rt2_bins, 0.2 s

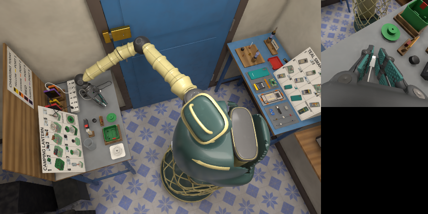R 688 -379 850, -52 42 -74, 63 77 0, 15. Base. Camera 252 319 2322, 1 -41 -91, -100 1 -1

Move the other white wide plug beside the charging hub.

0 129 128 130 128 128 128 255 128 128 128
